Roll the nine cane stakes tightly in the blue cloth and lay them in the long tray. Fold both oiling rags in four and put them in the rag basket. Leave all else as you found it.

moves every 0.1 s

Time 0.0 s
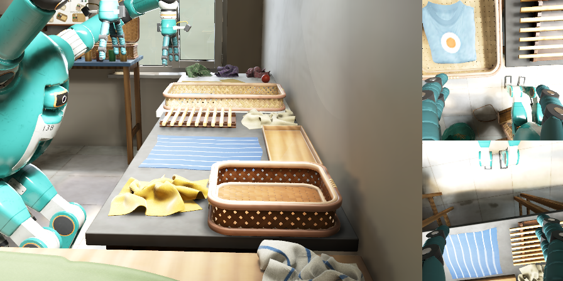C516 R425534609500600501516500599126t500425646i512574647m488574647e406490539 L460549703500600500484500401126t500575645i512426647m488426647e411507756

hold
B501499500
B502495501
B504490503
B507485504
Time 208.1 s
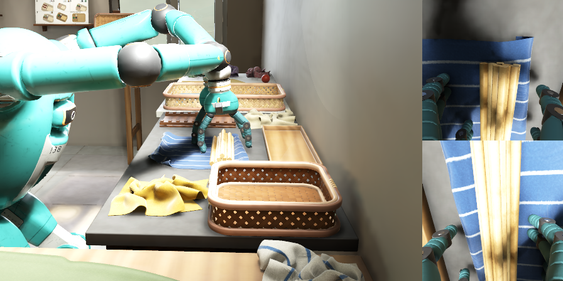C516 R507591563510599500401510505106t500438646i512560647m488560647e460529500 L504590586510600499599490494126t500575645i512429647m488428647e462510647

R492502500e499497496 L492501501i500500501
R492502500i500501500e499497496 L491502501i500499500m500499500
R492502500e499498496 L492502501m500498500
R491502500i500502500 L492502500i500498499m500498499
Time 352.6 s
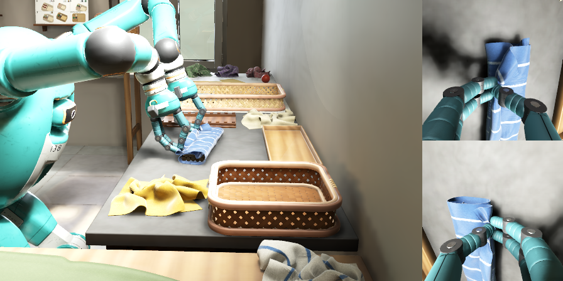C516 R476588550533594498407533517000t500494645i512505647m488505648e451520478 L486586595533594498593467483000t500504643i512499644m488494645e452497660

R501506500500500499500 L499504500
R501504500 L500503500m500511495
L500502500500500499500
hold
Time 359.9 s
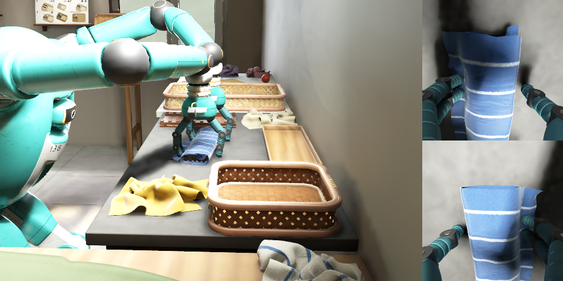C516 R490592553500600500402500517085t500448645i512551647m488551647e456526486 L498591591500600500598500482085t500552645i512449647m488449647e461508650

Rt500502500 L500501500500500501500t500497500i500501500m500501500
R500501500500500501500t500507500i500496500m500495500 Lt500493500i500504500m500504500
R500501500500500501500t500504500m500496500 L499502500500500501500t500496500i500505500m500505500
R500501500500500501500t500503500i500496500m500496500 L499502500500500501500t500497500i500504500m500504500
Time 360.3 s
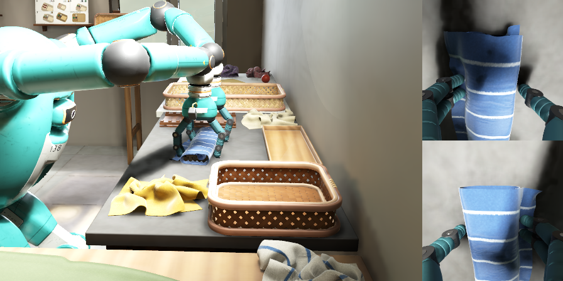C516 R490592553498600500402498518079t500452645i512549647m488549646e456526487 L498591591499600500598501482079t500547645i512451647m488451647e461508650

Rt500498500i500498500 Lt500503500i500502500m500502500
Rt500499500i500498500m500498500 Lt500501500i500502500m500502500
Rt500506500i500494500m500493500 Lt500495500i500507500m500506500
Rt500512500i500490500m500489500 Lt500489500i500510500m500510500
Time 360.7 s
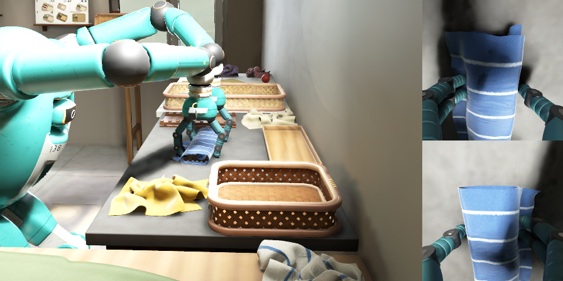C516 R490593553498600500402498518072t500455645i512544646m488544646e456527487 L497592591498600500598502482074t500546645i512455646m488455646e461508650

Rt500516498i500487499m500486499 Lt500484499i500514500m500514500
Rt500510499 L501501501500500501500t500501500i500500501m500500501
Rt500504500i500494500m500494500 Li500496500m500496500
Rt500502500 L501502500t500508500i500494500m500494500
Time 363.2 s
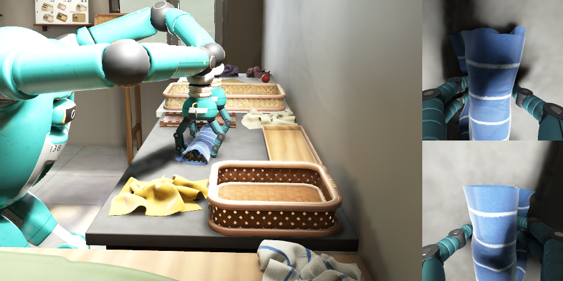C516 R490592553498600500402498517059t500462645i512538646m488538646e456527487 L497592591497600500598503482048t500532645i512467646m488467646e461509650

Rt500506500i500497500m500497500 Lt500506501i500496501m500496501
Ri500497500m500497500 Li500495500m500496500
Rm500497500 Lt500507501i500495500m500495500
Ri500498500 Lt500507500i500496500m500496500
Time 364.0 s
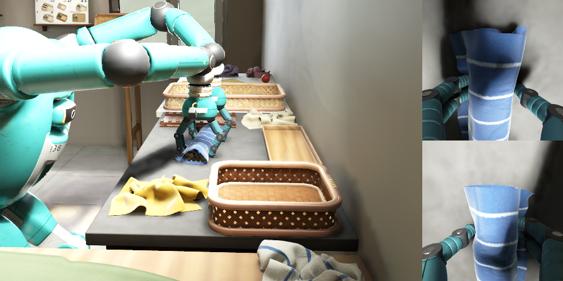C516 R490592553498600500402498518052t500467645i512535647m488536646e456527487 L497592591497600500598503482060t500540645i512462647m488462647e461509650

Rt500497500i500501500m500501500 Lt500487499i500508499m500508499
Rt500496500 Lt500484498i500511499m500510499
Rt500496500 Lt500503500i500499500m500499500
Lt500507501i500496501m500496501
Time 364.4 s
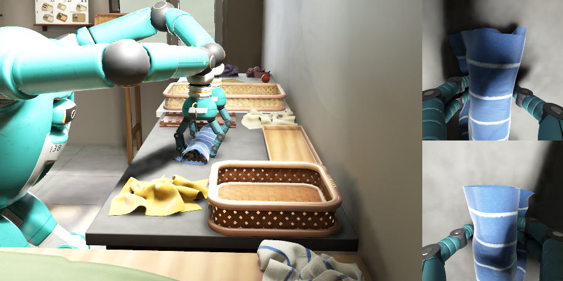C516 R490592553498600500402498518056t500463645i512536647m488536646e456527487 L497592591497600500598503482050t500533645i512466646m488466646e461509650

Ri500501500 Lt500508501
Li500496500
Rt500501500 Lm500498500
Rm500500501 Lt500504501i500498500
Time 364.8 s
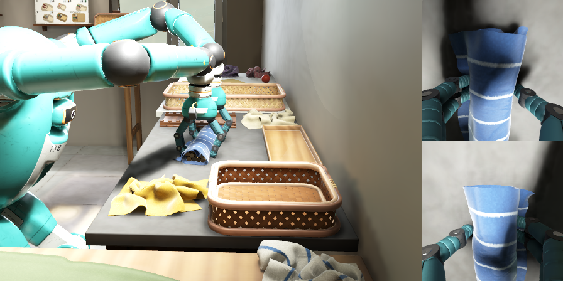C516 R490592553498600500402498518057t500462645i512536646m488536646e456527487 L497591591497600500598503482057t500537645i512463647m488463647e461509650

Li500499500
Li500501500
Lt500503500i500502500m500501500
Ri500499500
hold
Rm500499500 Lt500499500
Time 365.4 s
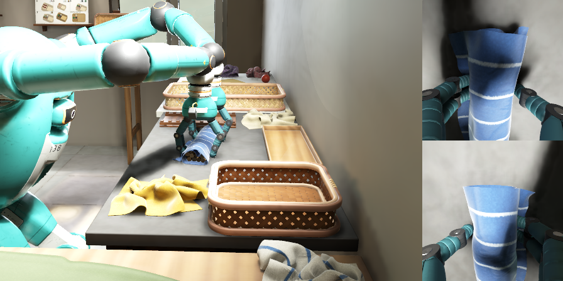C516 R490592553498600501402498517056t500463645i512536646m488536647e456527487 L497591591497600500598503482058t500538645i512463647m488463647e461509650

Lt500495500i500504500m500504500
Rt500502500i500499500m500498500 Lt500490499i500507499m500507499
Rt500505499i500496499m500496499 Lt500485497i500511498m500511498
Rt500509499i500493499m500493499 Lt500501500i500499500m500499500
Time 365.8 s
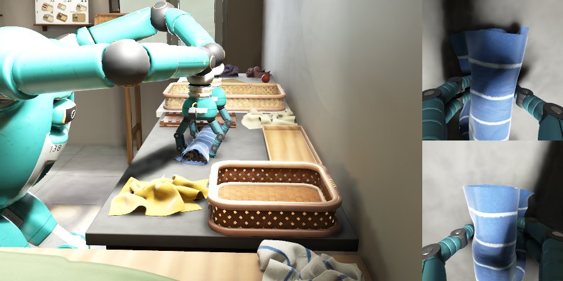C516 R490592553498600501402497517051t500466645i512534646m488534646e456527487 L498592591497600500598503482048t500532645i512468646m488467646e461509650

Lm500498501
Lt500503501i500498501
Rt500504500
Rt500503500i500497500 Lt500499500i500501500m500501500
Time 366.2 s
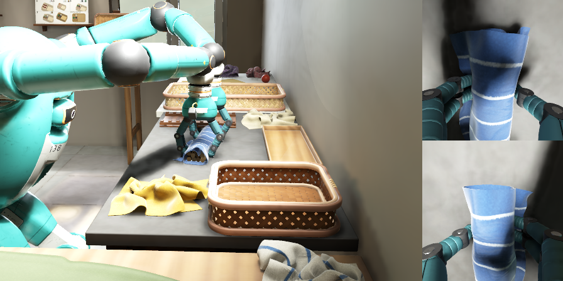C516 R490592553498600500402498518048t500467645i512533646m488532646e456527487 L497591591497600500598503482051t500534645i512466647m488466647e461509650

Rt500502500i500498500m500498500 Lt500495499i500504499m500504499
Rt500501500i500499500m500499500 Lt500491499i500507499m500507499
Rt500499500i500500501m500500501
Rt500501500m500499500 Lt500490498i500507499m500508499
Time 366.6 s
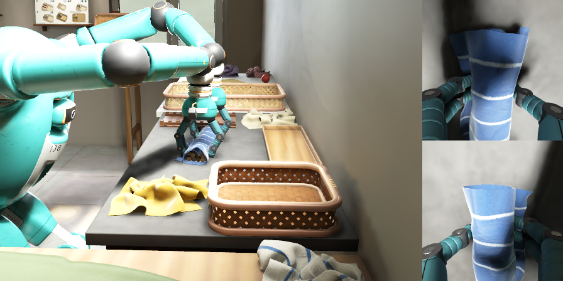C516 R490592553498600500402498518049t500466645i512533646m488533646e456527487 L498591591497600500598503482047t500532645i512468646m488468646e461509650

Rt500505499i500497500m500497500 Lt500491498m500507499
Rt500509498i500494499m500494499 Lt500492498i500506499m500506499
Rt500510498i500493499m500493499 Lt500493499i500505500
Rt500512497i500491498m500491498 L500501500t500491498i500507499m500507499
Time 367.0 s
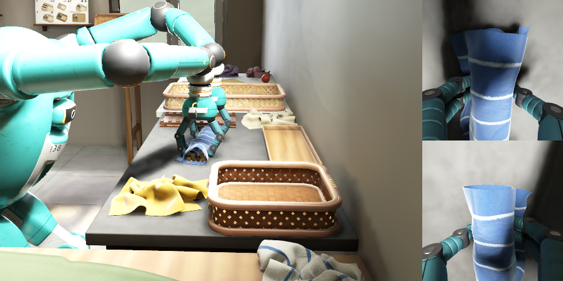C516 R490592553498600500402498518047t500468645i512532647m488532646e456527487 L497592591497600500598503482046t500532645i512468646m488468646e461509650

Rt500513497m500490498 Lt500489498i500509499m500509499
Rt500515497i500489498m500488498 Lt500485497i500511498m500512498
Rt500515497i500488498m500488498 Li500512498m500512498
Lt500485496m500513498
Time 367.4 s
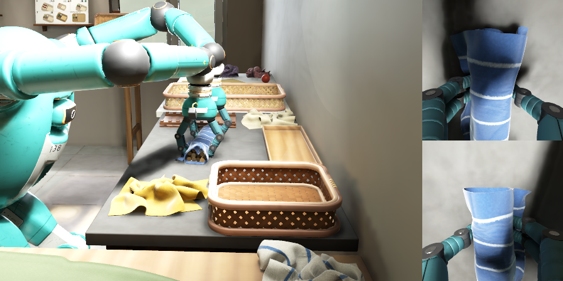C516 R490592553498600500402498518044t500470645i512530646m488532646e456527487 L497591591497600500598503482044t500530645i512469646m488469646e461509650

Rt500515496m500487498
Rt500514497 Lt500487497m500511498
Rt500513497i500490498m500488498 Lt500488497i500511498
Ri500491498m500489498 Li500510498m500510498
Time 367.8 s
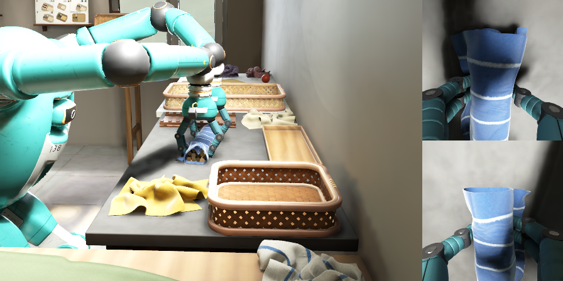C516 R490592553498600500402498518044t500470645i512530646m488532646e456526487 L497591591497600500598503482044t500530645i512469646m488469646e461509650

Rt500512497 Lt500489497
Rm500490498 Lm500509498
Rt500511497
Ri500492499
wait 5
R500500500
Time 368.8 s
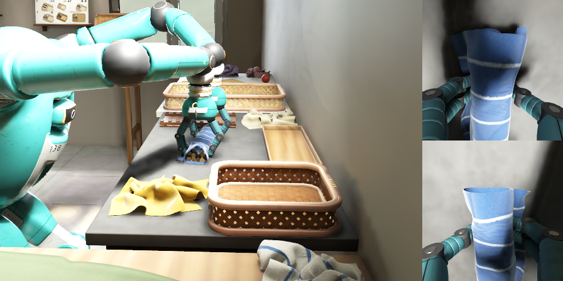C516 R490592553498600500402498518044t500470645i512530646m488532646e456526487 L497591591497600500598503482044t500530645i512469646m488469646e461509650

Rt500513497i500491498m500489498 L500500500t500488497i500511498m500511498
R500499500i500490498 L500499500t500487497
R500498500m500488498 L500498500
R500497500 L500497500
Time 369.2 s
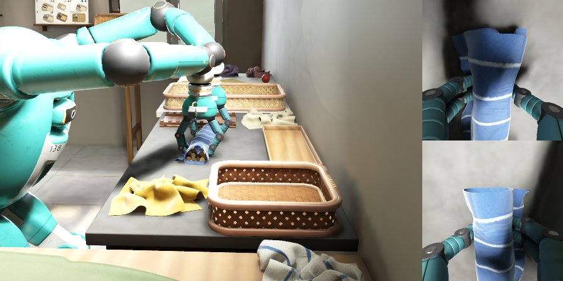C516 R490592553498600500402498518042t500471645i512529646m488531646e456526487 L497591591497600500598503482043t500530645i512470646m488470646e461508650

R500496500t500513497 L500497500i500511498
R501496500t500513497i500491498m500489498 L501496500t500487497m500510498
R501495500t500511498i500493499m500492499 L501495500t500490498
R501494500t500504500i500497500m500496500 L501494500500500499500t500496500i500505500m500505500
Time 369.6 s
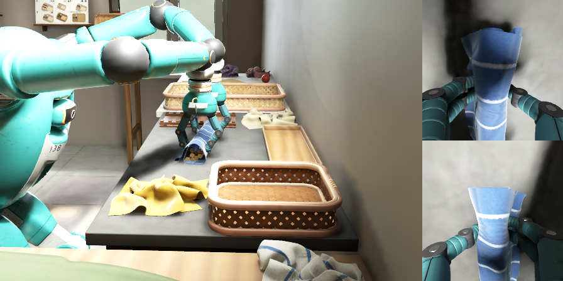C516 R490589553498600500402498518030t500477644i512525646m488524646e456525487 L497588591497600500598503482032t500523644i512474646m488474646e461507650

R502492500500499500500i500497500 L501492501t500498500i500503500m500503500
R502491500t500502500i500497500 L501491501500499499500t500498500i500503500m500503500
R503490500500499499500t500503500i500497500m500497500 L502490500t500497500i500503500m500503500e498492497
R505491500500498499500 L502491500500498500500m500503500
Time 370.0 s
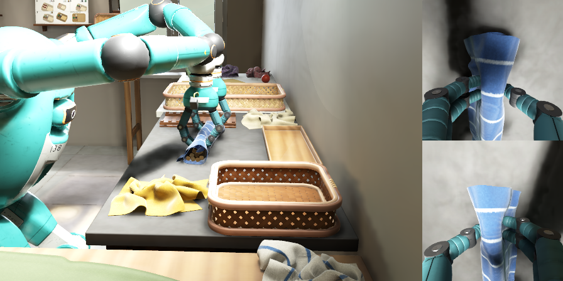C516 R491585553498600500401498516025t500480644i512522646m488522646e456523487 L498585591498600500599502483025t500521644i512478646m488478646e460505650

R507491500500498500500t500501500m500499500 L503492500500497500500
R508492500500497500500m500499500 L504492501500497500500
R509492501500496499500t500499501i500500501 L505492501500497499500t500507501i500495501m500495501
R510492501500496499500t500493501i500505501m500505501 L505492501500496499500i500495501
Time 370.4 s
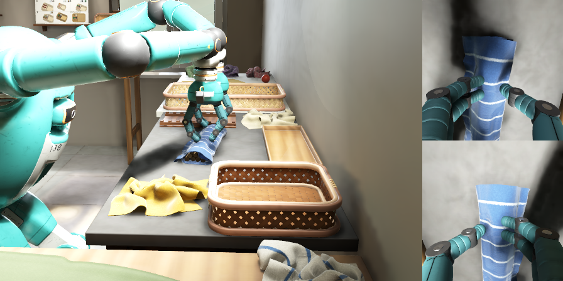C516 R494582553499600500401499512022t500481644i512521646m488520646e456522489 L500581591499600500599501488023t500520644i512479646m488480646e459503650

R510492501500496499500t500493501 L505492501500496499500t500506501
R509493500500497500500 L505493501500496500500
R509494500500497500500e501493507 L505494501500497500500
R507495501500497499500e501496505 L504495500500498499500
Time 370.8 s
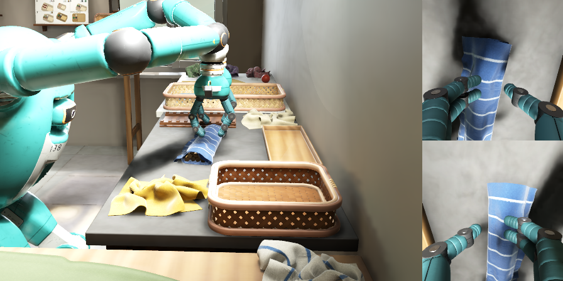C516 R499579553499600500400499506033t500474645i512525646m488524646e457520491 L502578592499600500600501493033t500526645i512475646m488475646e459502649

R504496501e501499503 L502496500500498499500
R502499500e500499501
hold
hold
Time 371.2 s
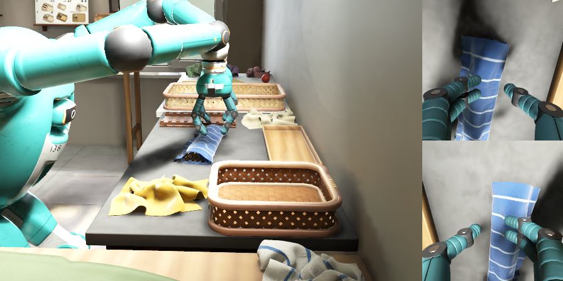C516 R500578553500600500400500505034t500474645i512525646m488525646e457520492 L502577592500600500600500495033t500526645i512475646m488475646e458502649

R500500499
hold
hold
Rt500499500m500501500 Lt500501500i500499500m500499500
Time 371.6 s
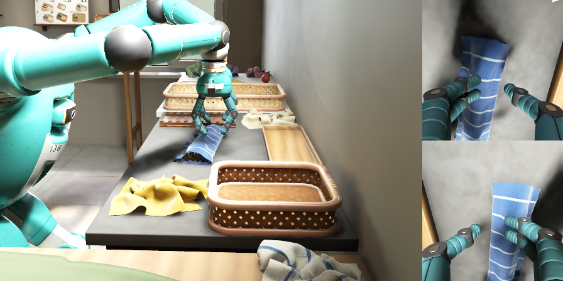C516 R500578553500600500400500505034t500474645i512525646m488525646e457520492 L502577592500600500600500495033t500526645i512475646m488475646e458502649

R499501500t500497500i500502500m500503500 L500501500500501500500t500503500i500497500m500497500
R498502500500501500500 L499502500
R497503500t500496500i500504500m500504500 L499502500500501501500t500504500i500496500m500496500
R496503500500502501500t500496500i500504500m500504500 L499503500500502501500t500504500i500497500m500496500
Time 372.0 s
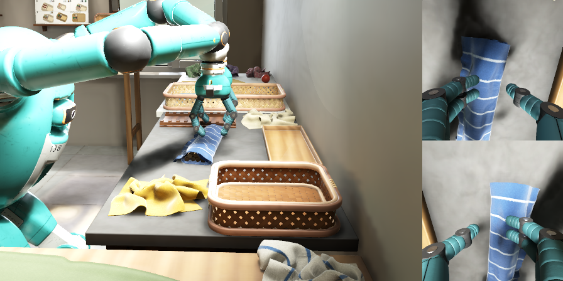C516 R499579553500600500400500506040t500471645i512528647m488528647e457520491 L502578592499600500600501493040t500529645i512472647m488472647e459502650

R496503499t500496500i500504500m500504500 L498503499500502500500t500504500i500496500m500496500
R496503499500502500500t500496500i500504500m500504500 L498503499500502500500t500504500i500496500m500496500
R496503500500502500500t500496500i500504500m500504500 L499503499500502500500t500504500i500496500m500496500
R496503500500502500500t500496500i500505500m500505500 L498503499500502500500t500504500i500495500m500495500
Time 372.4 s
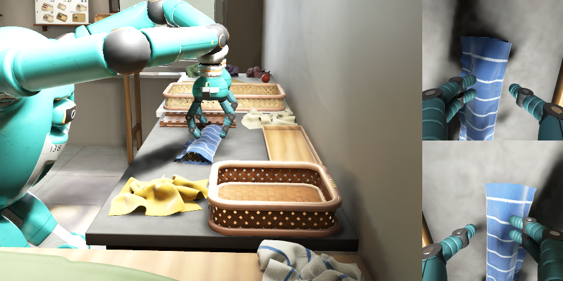C516 R497580553499600500400499509049t500466645i512532647m488533647e456521490 L501579591500600500600500490049t500534645i512467647m488467647e459503650

R496503500500502500500t500496500 L498503499500502500500t500504500
R496503499500502500500t500495500i500505500m500505500 L498503500500502500500t500505500i500495500m500495500
R496504499500502501500i500504500 L498504500500502501500i500496500
R496504500500502501500t500495500i500505500m500505500 L499504499500502501500t500505500i500495500m500495500
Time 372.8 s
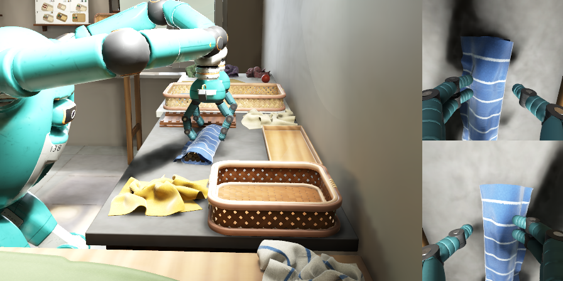C516 R495581553499600500401499512059t500461645i512537647m488537647e456521489 L500581591499600500599501487059t500539645i512463647m488463647e459504650

R496503500500502500500i500504500 L499503499i500496500
R496503499500502500500t500495500i500506500m500505500 L498503500500502500500t500505500i500495500m500494500
R495503499i500504500 L498503500500502500500m500496500
R495504500500502500500t500495500i500505500m500506500 L499503499500502500500t500505500i500494500m500494500
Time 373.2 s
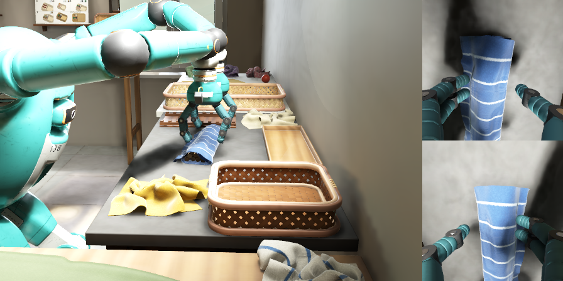C516 R493583552499600500401499515069t500456645i512543647m488542647e456522488 L500582591499600500599501484069t500544645i512458647m488457647e459504650

R496504500500502500500m500504500 L498504499i500496500m500497500
R497505500500501501500t500496500i500504500m500505500 L498505499500501500500t500504500i500495500m500496500
R498505500500501501500t500497500i500504500 L499506500500501500500t500503500m500497500
R499507500i500503500 L500507500
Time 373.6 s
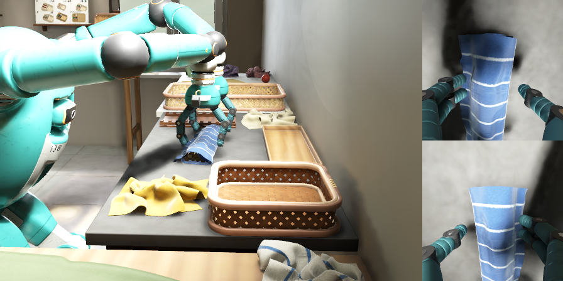C516 R492585552498600500402498517078t500452645i512547647m488547647e456523487 L499584591499600500598501483078t500548645i512453647m488453647e460505650

R499509500 L500508500500501501500
R499509500t500499500 L500509500t500501500
R500510500 L500510500
R500510500 L499510500
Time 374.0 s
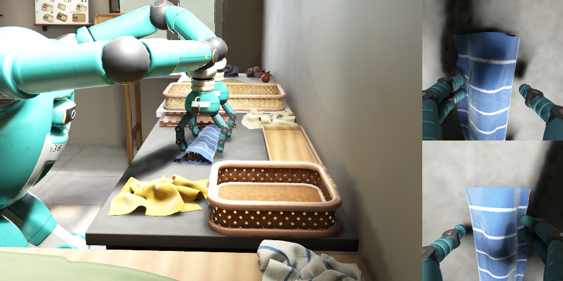C516 R492589552498600500402498517079t500451645i512548647m488548647e456525487 L499588591498600500598502482079t500549645i512452647m488453647e461507649

R500509500t500501500i500499500 L499510499t500499500i500501500
R500508500 L500508499
R500507500 L500506500
R500504500t500504500i500497500m500497500 L500504501t500496500i500503500m500503500
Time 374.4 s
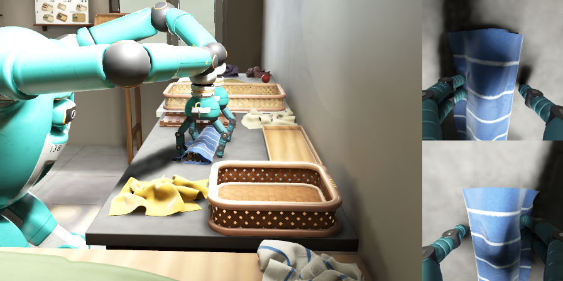C516 R492592552498600500402498517078t500452645i512547647m488548647e456527487 L499591591498600500598502482078t500548645i512453647m488453647e461509649

R500502500t500503500 L500503500t500497500i500503500
hold
Rt500507500i500494500m500494500 Lt500493500i500506500m500506500
R500502500t500499500i500499500m500499500 Lt500488500i500510500m500510500
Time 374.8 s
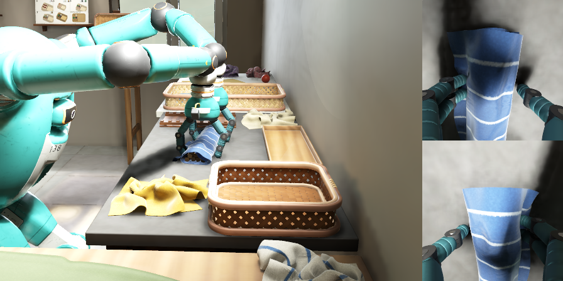C516 R491593552498600501402498517070t500457645i512544646m488544646e456527487 L499592591498600500598502482070t500544645i512456646m488456646e462509649

Rt500504500i500494500m500494500 Lt500487499i500511499m500511499
Rt500509499i500490499m500490499 L500502501t500485498i500513499m500513499
Rt500511499m500490500 L499502501t500500501i500500501m500501500
R500502500t500515498i500487499m500487499 Lt500507501i500497501
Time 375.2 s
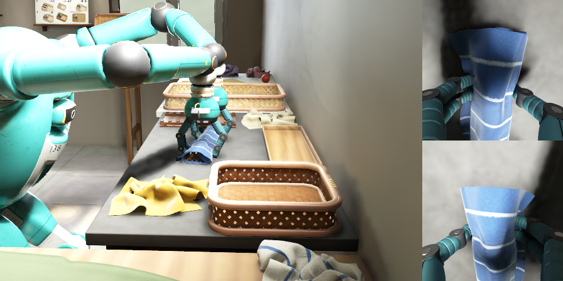C516 R491593552498600501401498517054t500465645i512536646m488537646e456527487 L499592591498600500598502482050t500533645i512465646m488465646e461509649

R499501500t500512498i500489499m500489499 Lt500510501i500495501m500495501
Rt500507500i500492500 L500502500t500509501i500495501m500497501
Rt500504500m500494500
Rt500503500i500496500m500496500 Lt500504500m500499500
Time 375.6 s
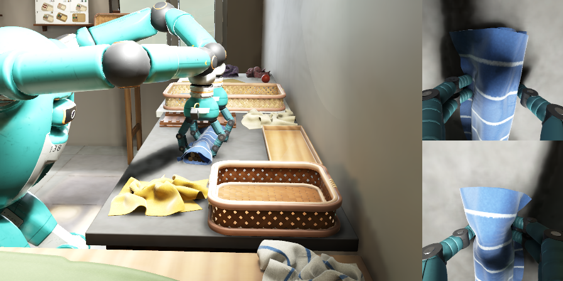C516 R491592552498600501401498517047t500468645i512532646m488532646e456527487 L499591591498600500598502482062t500541646i512462647m488462647e461509649

Rt500502500m500497500 Lt500499500i500499500m500501500
Rt500501500i500498500m500499500 Lt500496499i500503499m500503499
R500502500t500498500i500501500m500501500 L499502501t500490499i500507499m500507499
R499502500t500497500i500502500m500503500 L498502501t500486498i500511499m500510499
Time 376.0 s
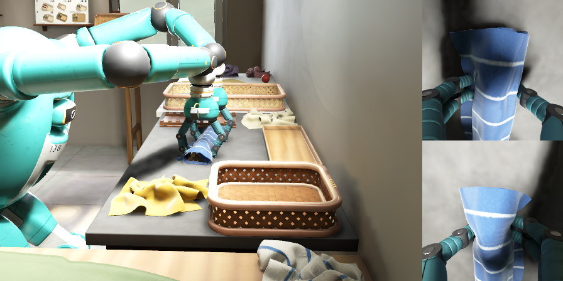C516 R491593552498600501401498517048t500467645i512532646m488532646e456527487 L498592591498600500598502482058t500539645i512464646m488464646e461509649

Rt500498501i500501501m500501501 Lt500483497i500513498m500512498
R499501500m500501501 L499502500t500485497i500513498m500512498
R498501500e500497501 L499502500t500489498i500511499m500510499
Rt500506499i500496500m500496500e500497501 L499501500t500492499i500509499m500508499
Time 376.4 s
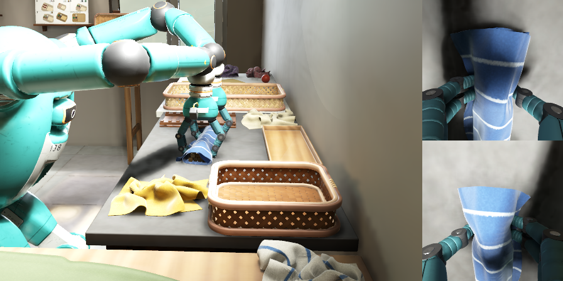C516 R490592553498600501401498517050t500465646i512533647m488533647e456527487 L498592591498600500598502482044t500531644i512470646m488470646e461509650

R498502500t500512498i500492499m500492499 L499502500t500494500i500506500m500506500
Rt500514497i500490498m500491498 Lt500496500i500505500m500505500
R500502500t500510498i500492499m500493499 Lt500496500i500503500m500503500
R500502500500500501500t500507499i500494499m500495499 Lt500497500
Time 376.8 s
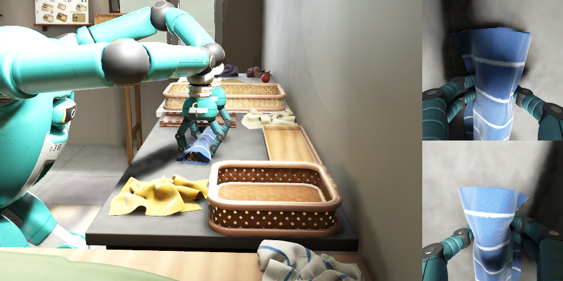C516 R490592553498600501402498517044t500469645i512531647m488530646e456526487 L498591591498600500598502482045t500533645i512471646m488470646e461508650

Rt500506499i500495499 L499502501
R499502500t500503500i500497500m500497500
Rt500501500i500499500m500499500
Rt500500501i500499500m500500501
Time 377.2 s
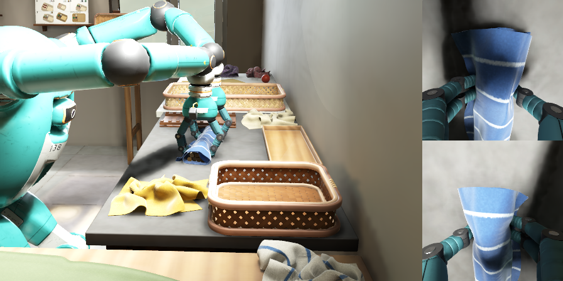C516 R490592553498600501402497517046t500468646i512531647m488531647e456526487 L497591591498600500598502482045t500533646i512471646m488470646e461508650

Rt500501500m500499500 Lt500494499i500504500m500504500
Lt500493498i500505499m500505499
hold
Rt500502500 Lt500493499
R499502500t500503500
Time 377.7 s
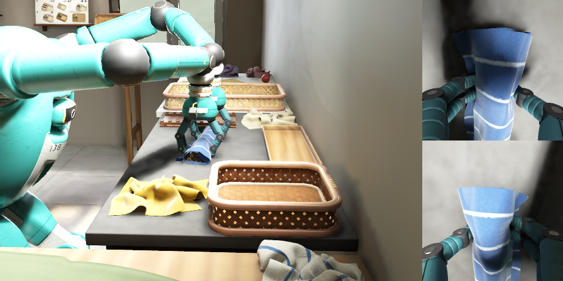C516 R490592553498600501402497517046t500467646i512531647m488530647e456526487 L497592591498600500598502482045t500533645i512471646m488471646e461508650

Lt500492499i500505499m500505499
Ri500498500 Lm500506499
Rt500504499
Lm500505499
